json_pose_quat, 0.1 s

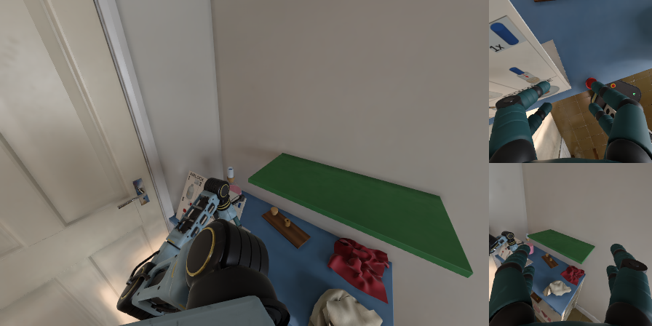R 373 -101 664, 30 95 -11, 95 -28 16, 112, tips 19 -66 131, 19 66 131, -19 66 131, -19 -66 131. L 104 574 204, 20 9 -98, 36 -93 -1, 58, tips 19 37 131, 19 -37 131, -19 -37 131, -19 37 131. Base. Head 79 28. Camera 68 90 762, 17 87 -47, 98 -19 0
{"right": {"position": [0.373, -0.101, 0.664], "rotation": [0.352, -0.563, -0.485, -0.569], "gripper": 0.112, "thumb": [0.019, -0.066, 0.131], "index": [0.019, 0.066, 0.131], "middle": [-0.019, 0.066, 0.131], "ring": [-0.019, -0.066, 0.131]}, "left": {"position": [0.104, 0.574, 0.204], "rotation": [0.025, -0.978, -0.179, -0.107], "gripper": 0.058, "thumb": [0.019, 0.037, 0.131], "index": [0.019, -0.037, 0.131], "middle": [-0.019, -0.037, 0.131], "ring": [-0.019, 0.037, 0.131]}, "base": [0.000, 0.000, 0.000], "head": [1.382, 0.492]}

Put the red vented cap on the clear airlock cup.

{"left": {"position": [0.115, 0.533, 0.165], "rotation": [0.005, -0.994, -0.085, -0.062]}}
